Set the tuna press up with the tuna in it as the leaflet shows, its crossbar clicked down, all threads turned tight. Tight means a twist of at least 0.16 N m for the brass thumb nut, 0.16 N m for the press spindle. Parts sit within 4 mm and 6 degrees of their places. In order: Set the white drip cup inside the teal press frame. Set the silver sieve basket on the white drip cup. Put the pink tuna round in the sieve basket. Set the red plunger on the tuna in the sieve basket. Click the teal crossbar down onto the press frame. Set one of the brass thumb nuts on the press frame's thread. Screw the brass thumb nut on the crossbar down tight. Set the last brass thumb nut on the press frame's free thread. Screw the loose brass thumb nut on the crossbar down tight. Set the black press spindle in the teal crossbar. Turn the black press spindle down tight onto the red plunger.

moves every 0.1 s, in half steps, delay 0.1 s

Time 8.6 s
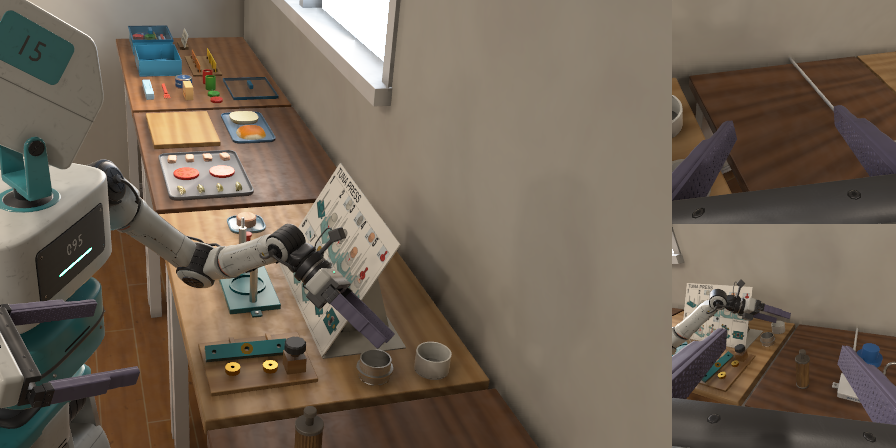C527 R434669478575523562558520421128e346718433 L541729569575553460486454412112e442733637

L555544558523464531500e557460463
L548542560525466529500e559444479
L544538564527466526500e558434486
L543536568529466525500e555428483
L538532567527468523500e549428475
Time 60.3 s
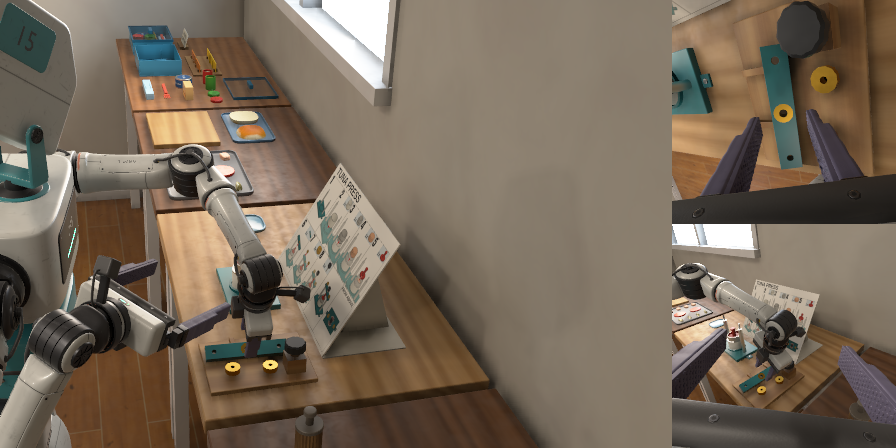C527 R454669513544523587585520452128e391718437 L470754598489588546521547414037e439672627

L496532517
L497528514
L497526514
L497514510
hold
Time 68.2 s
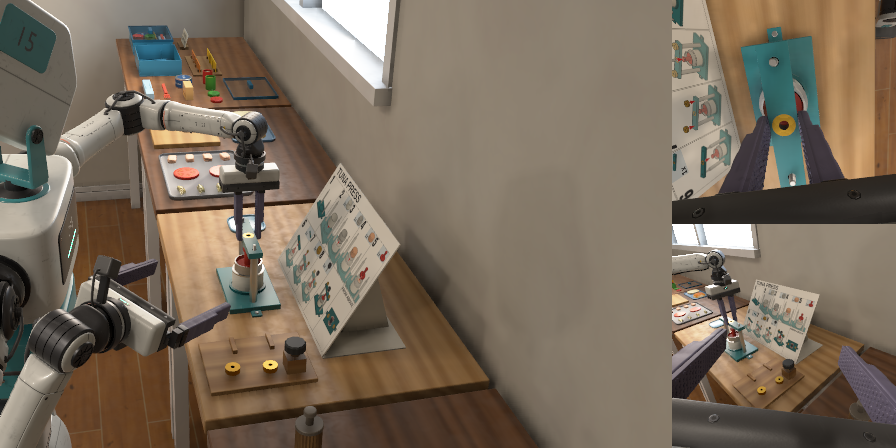C527 R454669513544523587585520452128e391718437 L463731669500600500404500472032e391667692

L500522500
L499522498498500501500
hold
hold
L499508498
L499496498
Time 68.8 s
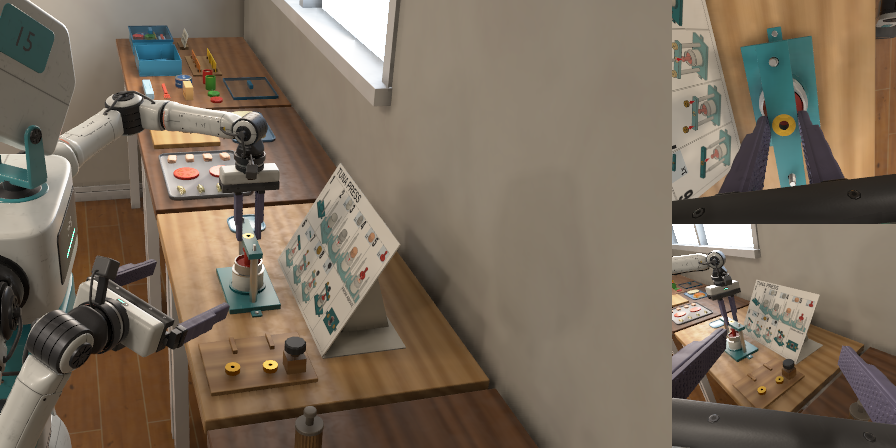C527 R454669513544523587585520452128e391718437 L463731669500600500404500472032e392668692

L499494498
hold
hold
hold
L500498500500500500500
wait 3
L500500500500500500512
hold
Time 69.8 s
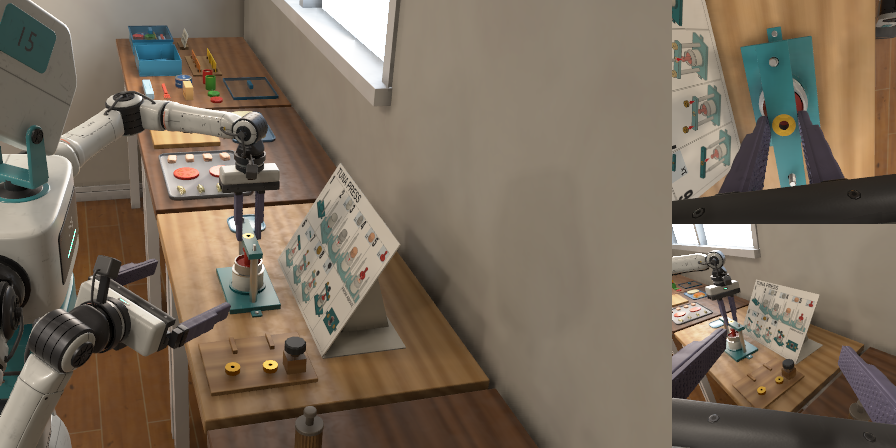C527 R454669513544523587585520452128e391718436 L463731669500600500404500472032e391668692

hold
hold
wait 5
L498502501
hold
hold
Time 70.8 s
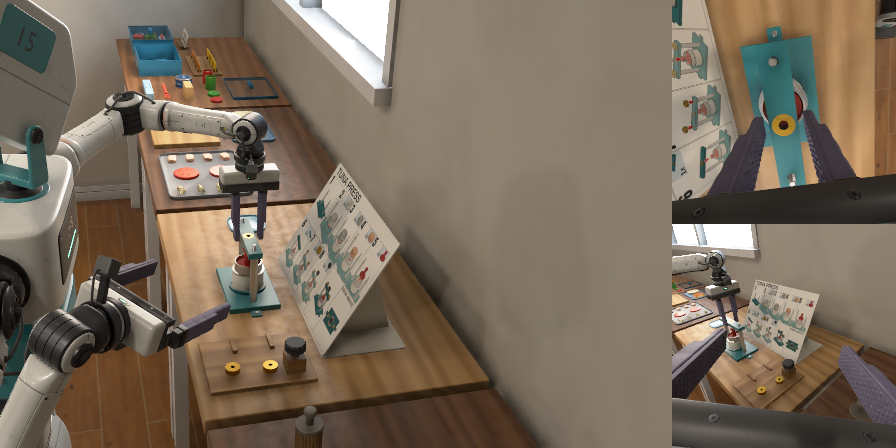C527 R454669513544523587585520452128e391718437 L463732669500600500404500472044e391668692

hold
L502472495
L505448485498494501503
L517456452500470500500
L527480419500444500505
L533496402500434500500
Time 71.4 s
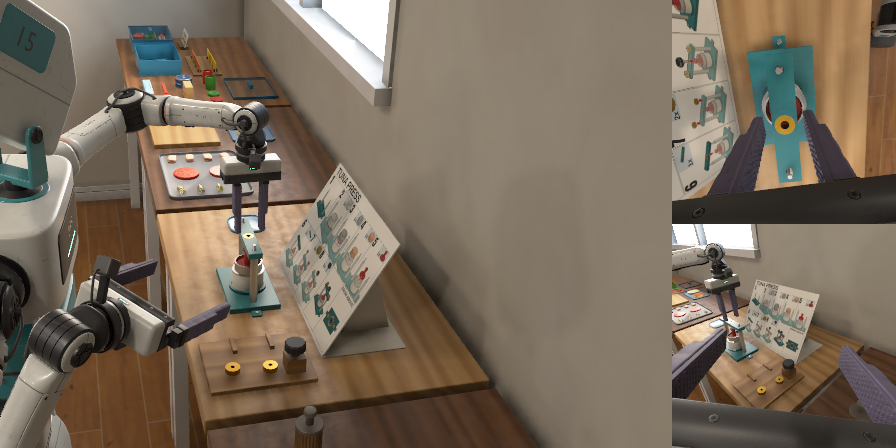C527 R454669513544523587585520452128e391718437 L466724662500600499410500457048e397664688

L532506398500434500500
L525518399500434500500e558484457
L521528398500432500504
L517534400498432501500
L516538403498434501500
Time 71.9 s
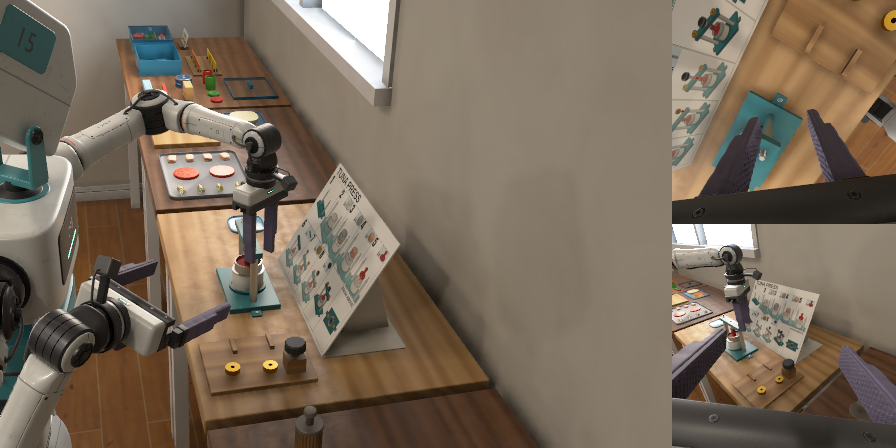C527 R454669513544523587585520452128e392718436 L473728634500600500453500412053e413662676

L514542403500434500500
L514544403499434498505
L514544403499434498500
L515544405500434500500
L518546408500434500500
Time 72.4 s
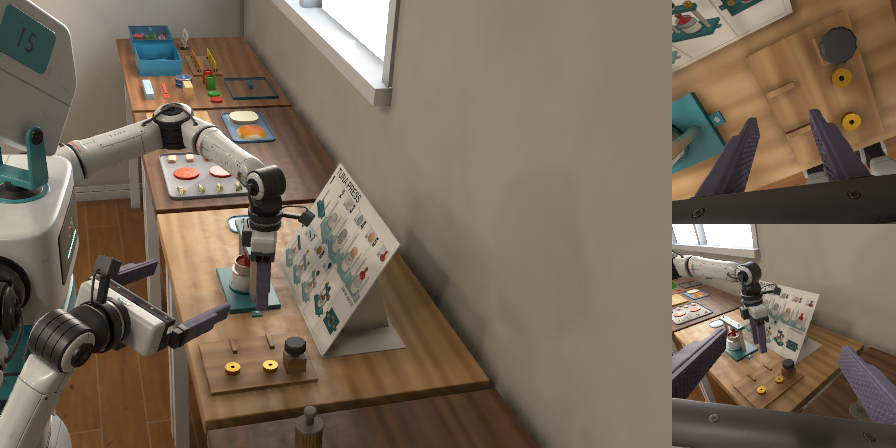C527 R454669513544523587585520452128e392718436 L477740607500600500513500401058e427665660

L521544414499436498503
L522538433499444498500
L520530455499456498500
L513516479499476498500
L504504494
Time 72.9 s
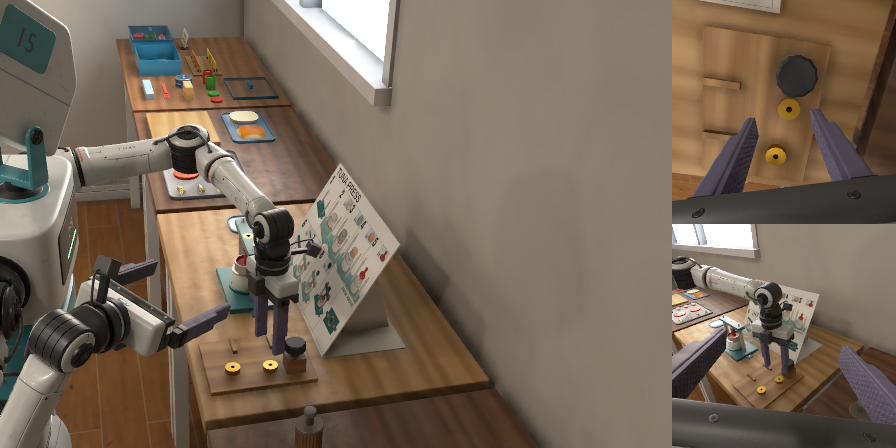C527 R454669513544523587585520452128e392718436 L482750589500600500559500420061e434669645

hold
hold
hold
hold
L501522502500500500488e501502497
L499544503500500500484
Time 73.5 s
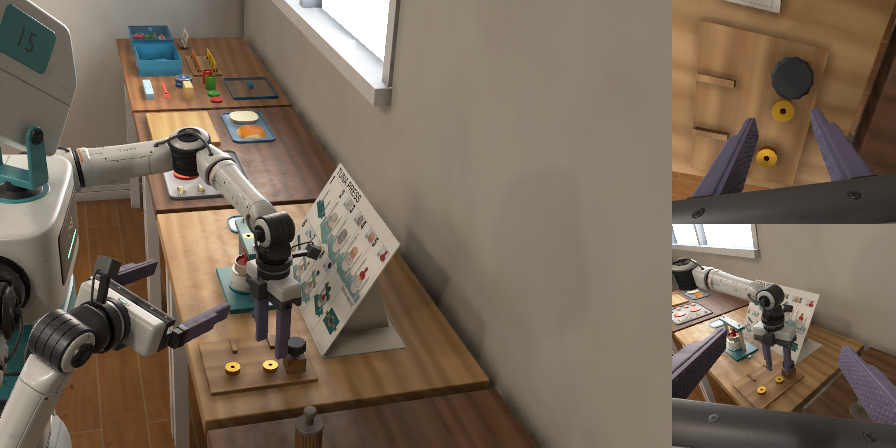C527 R454669513544523587585520452128e392718436 L482750589500600500560500420061e435669645

L498548501
L500542500
L500538500
L500532500
L500520500
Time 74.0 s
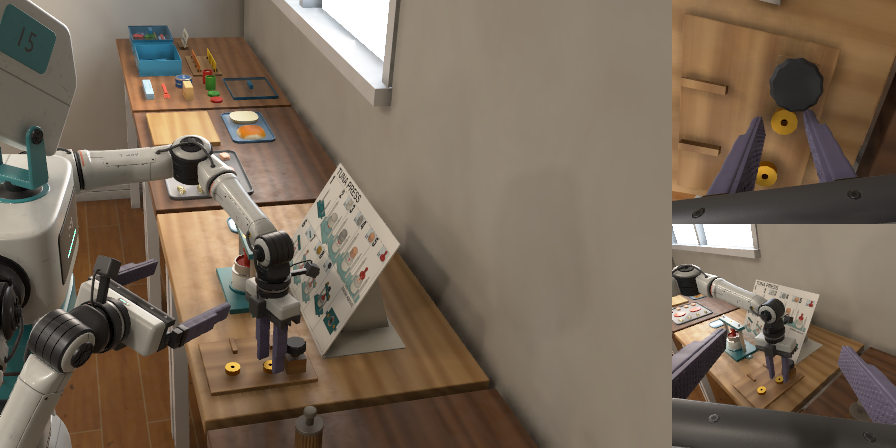C527 R454669513544523587585520452128e392718436 L482762589500600500560500420045e435675645

hold
hold
L500498500500500500460
L500498500500500500460
L500500500500500500460
L500500500500500500464
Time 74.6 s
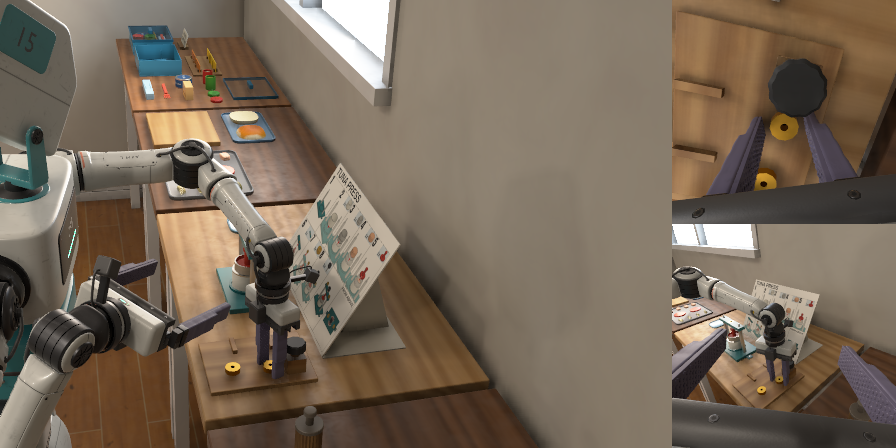C527 R454669513544523587585520452128e392718436 L482764589500600500560500420030e435675644

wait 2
L500498500
L500482500
L500466500
L500458500
L500464500
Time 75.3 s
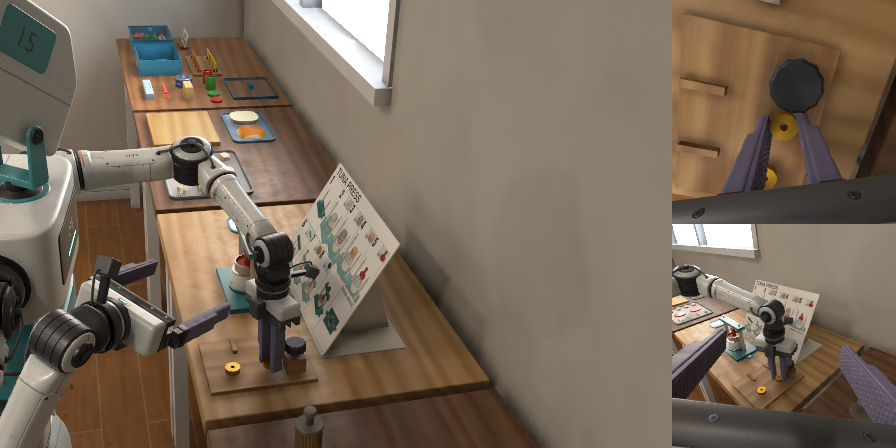C527 R454669513544523587585520452128e392718436 L482759589500600500560500420029e435672645

L500478500
hold
hold
L500500500
L499498503500498500500
L487486516500484500500
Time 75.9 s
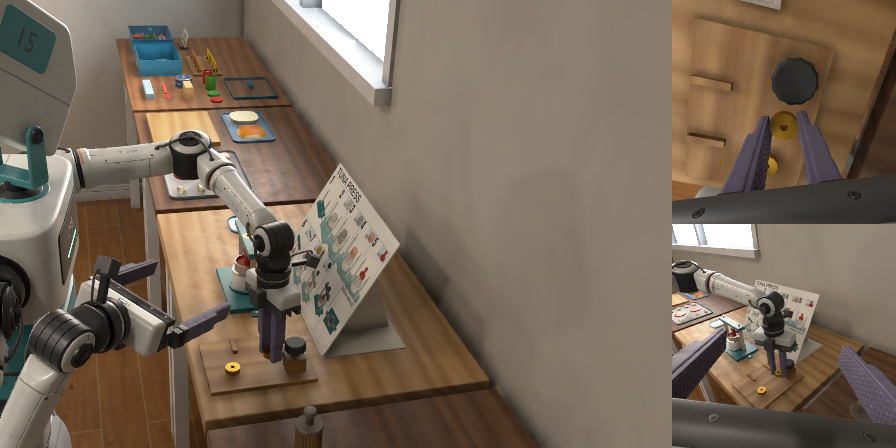C527 R454669513544523587585520452128e392718436 L482755589500600500561500420029e435671646

L474474537500470500500
L468460559500458500500
L468452576499450503500
L475448586499446503500
L483448591501444502500
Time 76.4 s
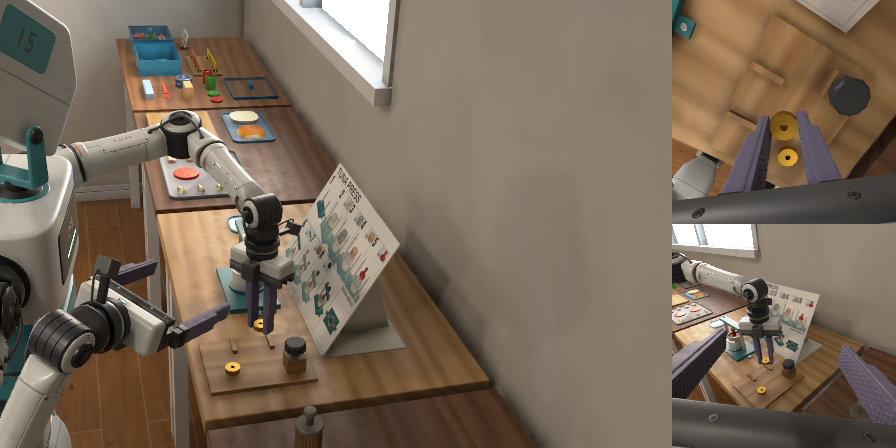C527 R454669513543523587585521452128e392718436 L475744606501600499587499451029e425664662

L488448591501446502500
L490448591501448502500
L491448593501446502500
L492450592501446502500e451476539
L491454594503446501500
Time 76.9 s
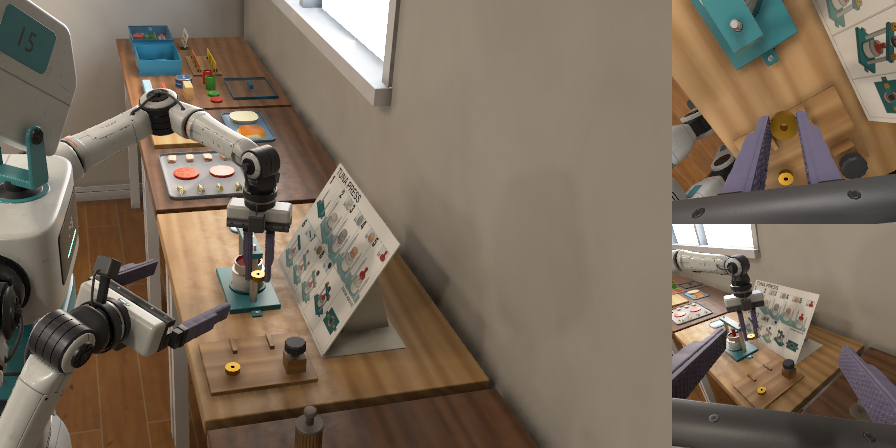C527 R454669513544523587585521452128e392718436 L472730632500600499600500501029e412658677

L489456595503446501500
L487466599501444502500
L485474601500444500500
L484486602502444499500
L482494603503442501500
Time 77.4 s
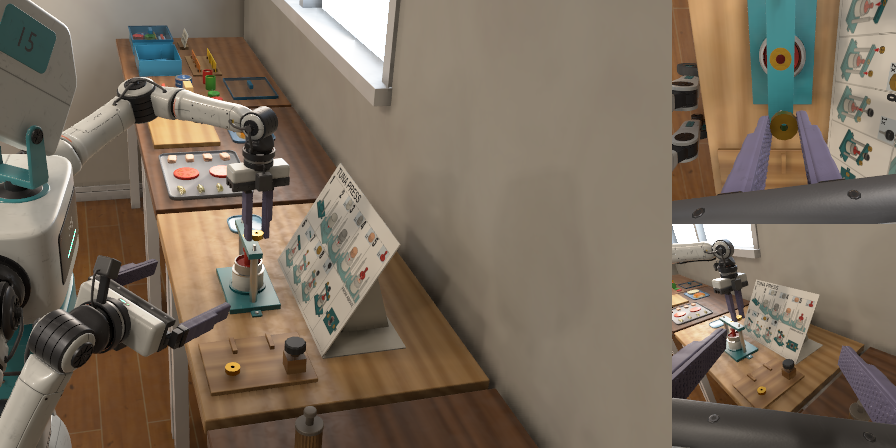C527 R454669513544523587585520452128e391718437 L468721659500600499586500552029e398657686

L479502602501444502500
L479504595500448500500
L484504576502456499500
L488504555503468501500e482502508
L494502528503484501500e490496502
